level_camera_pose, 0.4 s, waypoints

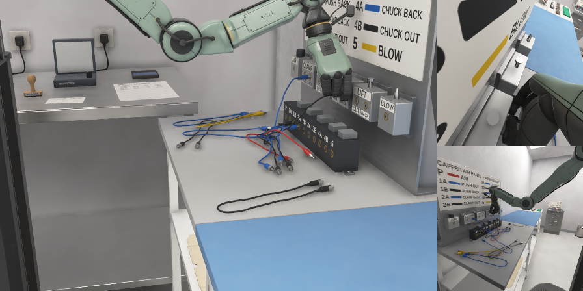R 307 317 1336, 18 93 32, 15 30 -94, 0, tips 20 44 128, 24 68 132, 8 55 75, -14 51 67. Base. Camera 477, 0 32 95, 100 1 0
R577579584518593532515530406000t500500500i500500500m500500500r500500500 B500500500

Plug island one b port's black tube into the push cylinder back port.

R577579584518593532516530406000t505518490i504480487
